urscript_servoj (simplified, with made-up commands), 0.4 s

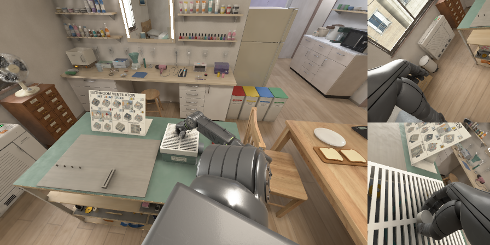R joints -25 42 33 96 46 -56 2, 366 -568 149, 0 0 -100, 93 -35 0, 19, tips 12 21 104, 20 52 105, 5 53 105, -9 36 47, -18 35 43. L joints -57 73 75 129 79 -75 23, 384 414 421, 0 0 -100, -100 0 0, 81, tips 13 10 103, 18 -89 104, 3 -90 105, -11 -90 102, -24 -88 86. Torso joints 880. Base. Head -62 42. Camera 90 -74 757, 34 -66 -67, -89 -46 0
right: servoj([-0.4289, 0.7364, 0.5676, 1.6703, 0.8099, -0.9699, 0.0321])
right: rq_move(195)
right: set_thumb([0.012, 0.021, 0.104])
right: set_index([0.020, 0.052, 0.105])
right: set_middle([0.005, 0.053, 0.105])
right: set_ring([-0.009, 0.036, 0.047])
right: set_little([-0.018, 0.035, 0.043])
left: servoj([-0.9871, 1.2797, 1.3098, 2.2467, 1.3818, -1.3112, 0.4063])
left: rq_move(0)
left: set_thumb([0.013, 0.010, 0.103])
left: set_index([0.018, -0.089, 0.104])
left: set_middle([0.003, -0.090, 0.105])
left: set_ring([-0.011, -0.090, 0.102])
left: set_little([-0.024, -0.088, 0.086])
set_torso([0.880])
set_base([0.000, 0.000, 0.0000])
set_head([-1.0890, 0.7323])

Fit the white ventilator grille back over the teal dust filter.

right: servoj([-0.4145, 0.7258, 0.5397, 1.6476, 0.7828, -0.9448, 0.0293])
right: rq_move(241)
right: set_thumb([0.013, 0.039, 0.099])
right: set_index([0.018, 0.044, 0.102])
right: set_middle([0.004, 0.044, 0.102])
right: set_ring([-0.009, 0.035, 0.047])
right: set_little([-0.018, 0.035, 0.042])
left: servoj([-0.9871, 1.2788, 1.3098, 2.2468, 1.3819, -1.3111, 0.4057])
set_base([0.000, 0.000, 0.0001])
set_head([-1.0872, 0.7321])
